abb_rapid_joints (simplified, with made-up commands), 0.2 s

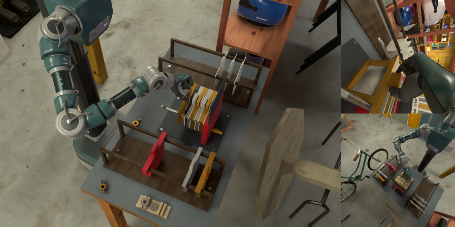R joints 58 42 -66 114 64 -50 -42, 527 16 999, 56 9 -82, -12 99 3, 21, tips 17 21 124, 17 71 125, 6 45 63, -10 43 56, -22 42 51. Torso joints 752. Base. Camera 878 -735 2048, -28 49 -82, 86 50 0
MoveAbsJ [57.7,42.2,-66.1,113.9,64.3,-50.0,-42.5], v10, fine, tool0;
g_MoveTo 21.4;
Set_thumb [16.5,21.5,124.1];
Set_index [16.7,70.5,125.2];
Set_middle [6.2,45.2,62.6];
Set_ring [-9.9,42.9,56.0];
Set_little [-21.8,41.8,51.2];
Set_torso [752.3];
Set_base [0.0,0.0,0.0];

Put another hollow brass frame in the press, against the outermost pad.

MoveAbsJ [57.9,41.3,-66.2,111.9,65.1,-49.5,-43.9], v60, fine, tool0;
g_MoveTo 6.3;
Set_thumb [17.2,43.9,117.9];
Set_index [18.5,49.3,119.0];
Set_middle [6.2,45.2,62.5];
Set_ring [-10.0,43.2,55.8];
Set_little [-21.2,41.0,51.8];
Set_base [0.0,0.1,0.0];
